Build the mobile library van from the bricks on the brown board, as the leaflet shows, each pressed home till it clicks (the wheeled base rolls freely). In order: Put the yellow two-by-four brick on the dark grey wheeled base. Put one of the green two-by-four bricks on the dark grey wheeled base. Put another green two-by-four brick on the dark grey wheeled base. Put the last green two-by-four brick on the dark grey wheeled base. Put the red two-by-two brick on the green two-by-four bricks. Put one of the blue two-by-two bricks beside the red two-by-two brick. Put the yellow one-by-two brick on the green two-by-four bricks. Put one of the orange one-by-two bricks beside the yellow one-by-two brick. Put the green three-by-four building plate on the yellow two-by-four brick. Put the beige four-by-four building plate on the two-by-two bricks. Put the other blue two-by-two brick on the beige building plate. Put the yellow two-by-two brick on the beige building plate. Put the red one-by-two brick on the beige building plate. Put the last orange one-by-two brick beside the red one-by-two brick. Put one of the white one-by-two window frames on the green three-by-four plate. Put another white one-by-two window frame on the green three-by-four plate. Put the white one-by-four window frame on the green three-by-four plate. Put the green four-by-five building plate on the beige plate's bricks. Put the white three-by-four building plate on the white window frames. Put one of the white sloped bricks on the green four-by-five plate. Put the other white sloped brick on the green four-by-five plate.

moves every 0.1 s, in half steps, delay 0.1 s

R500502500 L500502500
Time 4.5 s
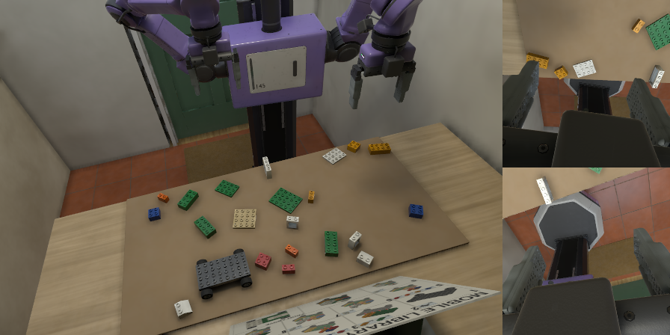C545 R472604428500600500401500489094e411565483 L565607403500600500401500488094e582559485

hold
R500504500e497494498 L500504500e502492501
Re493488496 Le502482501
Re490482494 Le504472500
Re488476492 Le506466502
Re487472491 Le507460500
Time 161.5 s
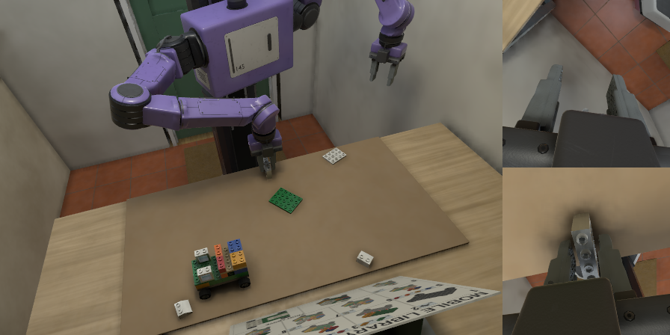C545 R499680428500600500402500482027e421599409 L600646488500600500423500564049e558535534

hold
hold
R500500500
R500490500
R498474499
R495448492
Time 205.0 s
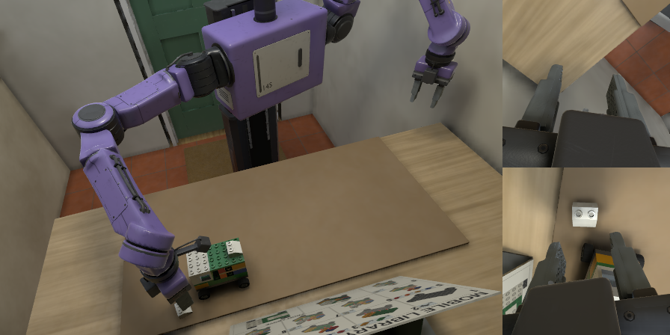C545 R447669321500600501441499581049e406601393 L621646453500600500423500564049e580534499

R493530496
hold
hold
hold
hold
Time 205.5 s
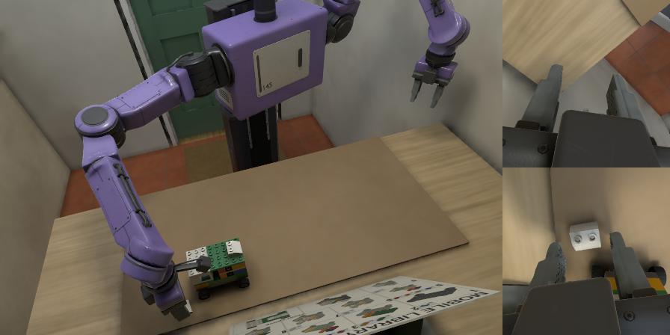C545 R445676320500600500454500589049e407602392 L621646454500600500423500564049e580534499

hold
hold
R503502499
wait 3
R500518500500502500500e500510500 Le500500500
R499532502500502500494
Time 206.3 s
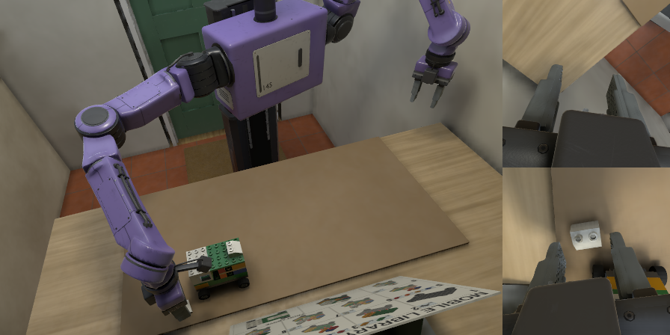C545 R446677320500600500454500589049e407602392 L621646454500600500423500564049e580534499

R499538502
R500530500
R502520501
R502510501
hold
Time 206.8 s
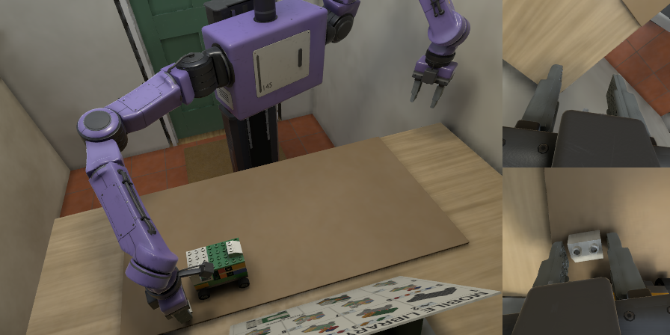C545 R446683320500600500455500589043e408604391 L621646453500600500423500564049e580534499

hold
R500502500500502500460
R500502500500502500460
R500500500500500500460
R500500500500500500490
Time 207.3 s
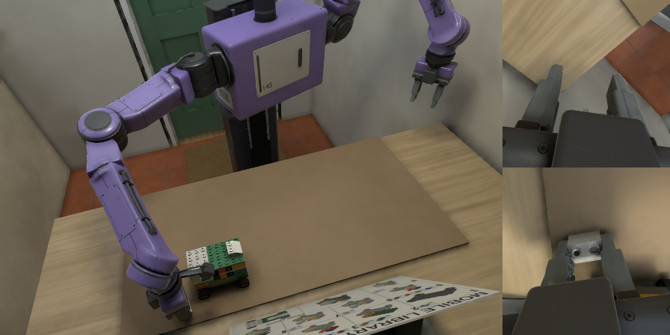C545 R446683320500600500456500590031e408604391 L621646454500600500423500564049e580534499

R500498500500500500490
R500488500500500500490
R500472500
R502442501500498500500
R503414502500492500500
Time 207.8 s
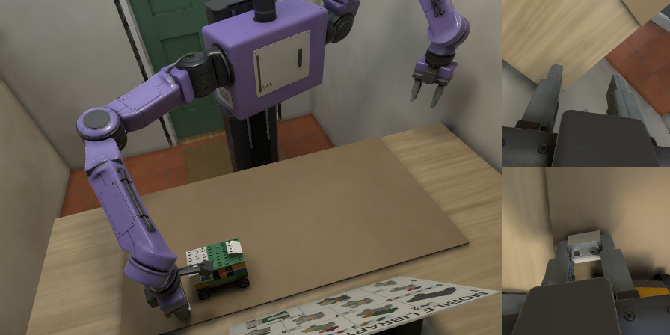C545 R446680320500600500455500589031e407604392 L621646453500600500423500564049e580534499

R506396506500478500500
R511390512502460501500
R518392516502436501500
R526402522502416501500
R530428524502400501500
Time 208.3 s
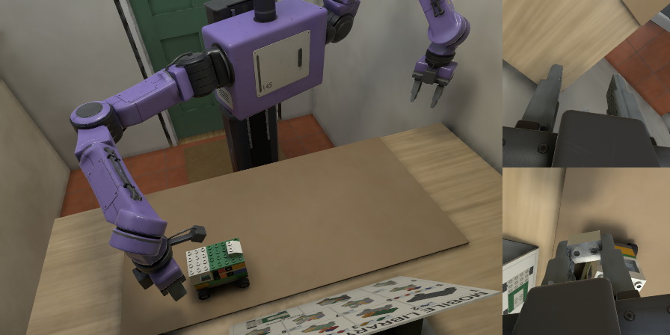C545 R448656322500600500432501573031e405601394 L621646454500600500423500564049e580534499

R532456528501392503500
R534480529500388500500
R534492529500388500500
R532500528500388500500
R532502528500388500500
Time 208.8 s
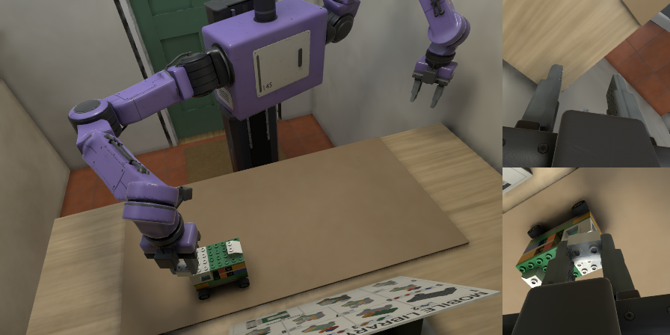C545 R456648329500600500400500496031e404599395 L621646454500600500423500564049e580534499

R532502528502388501500
R534502529502388501500
R534502529500390500500
R534502529500390500500
R532502528500390500500e502506497
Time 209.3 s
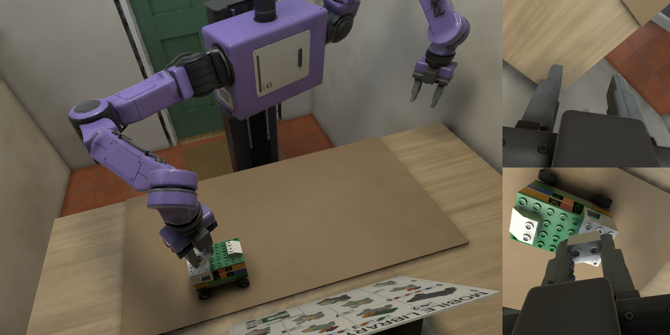C545 R463648335500600500439500421031e405599395 L621646453500600500423500564049e580534499

R532502528500392500500e502506494
R529502526501402498500e503506495
R525502521500416500500
R518510516500438500500
R512516510500460500500
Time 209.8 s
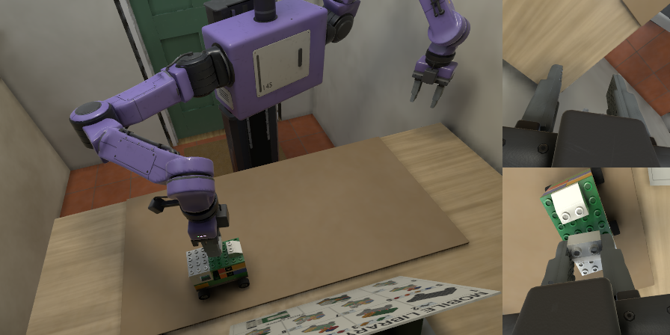C545 R470648340500600500512500401031e405600394 L621646454500600500423500564049e580534499

R506514506500480500500
hold
hold
hold
R500524500
R501544498500498500500
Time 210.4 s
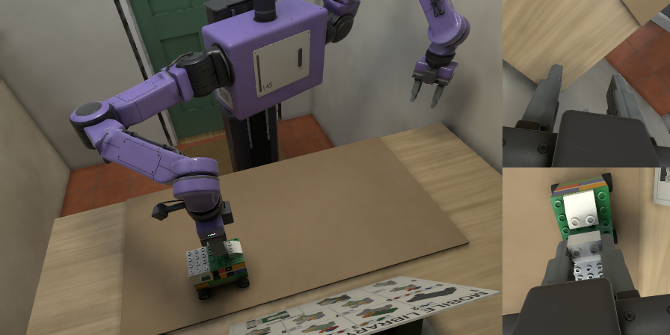C545 R471650341500600500524500403031e405600394 L621646454500600500423500564049e580534499

R501546498
R501530498
R501514503
R500508504
R500510504
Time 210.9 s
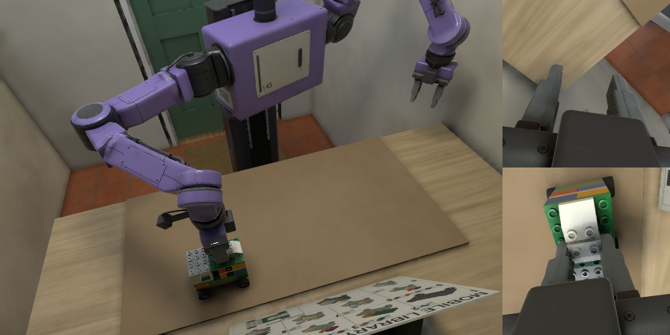C545 R471656341500600500525500403031e405601394 L621646453500600500423500564049e580534499

R499514502
R497520501503500502500
R496526500
hold
R496522500
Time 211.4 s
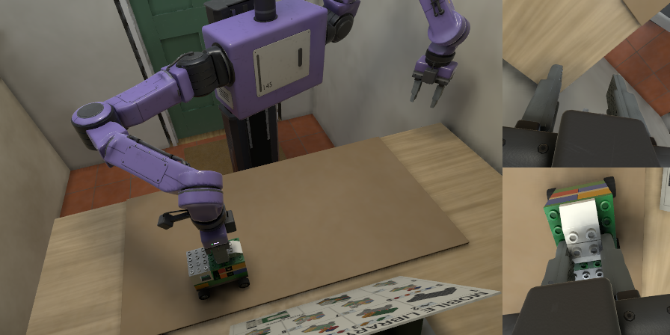C545 R471658341500600500525500403031e406601394 L621646454500600500423500564049e580534499

hold
hold
hold
hold
R498512499
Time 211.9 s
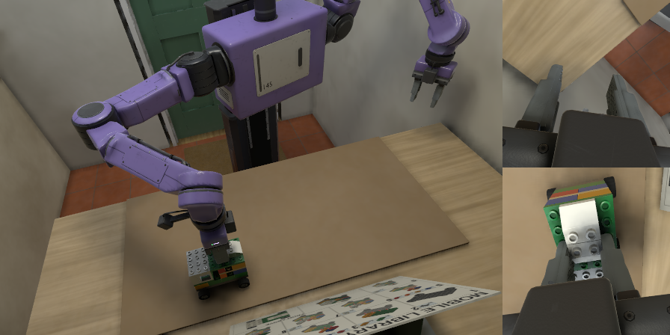C545 R471658341500600500525500403031e406601394 L621646454500600500423500564049e580534499

R500504500500500500500
R500502500
R500502500500500500515
R500502500500500500508
hold
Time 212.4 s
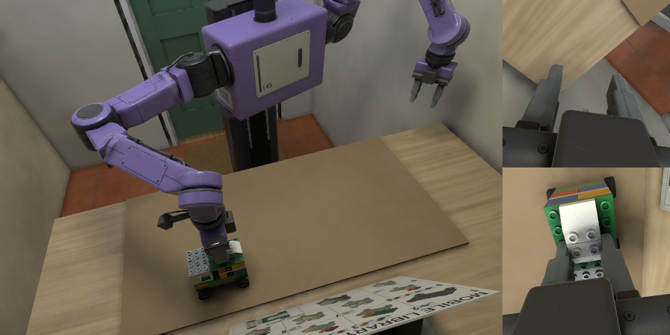C545 R471658341500600500525500403042e405601394 L621646453500600500423500564049e580534499

hold
R500500500
R500490500
R501474503
R500446512
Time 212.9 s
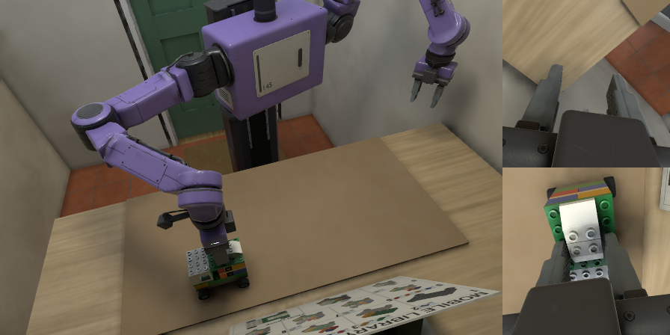C545 R471656341500600500525500403039e405601394 L621646453500600500423500564049e580534499

R497424524
R493420552
R489432576500500500540
R485458593502500501540
R485482593502500501524
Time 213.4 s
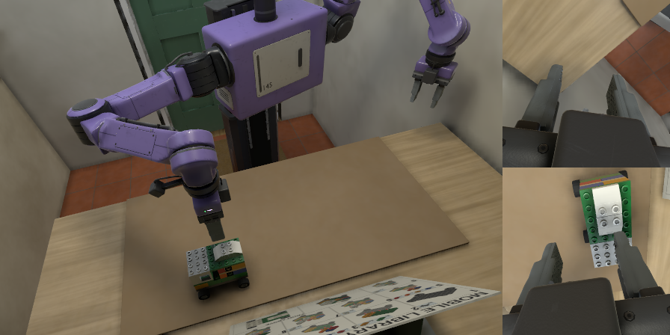C545 R470641351500600499525499403071e402600397 L621646454500600500423500564049e580534499

R489496576
R493502552
R496504528
hold
hold
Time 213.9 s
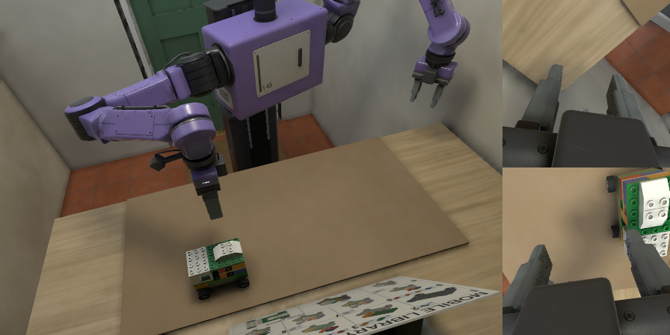C545 R468639365500600499525499403080e396603405 L621646454500600500423500564049e580534499

R500502500
hold
hold
hold
hold
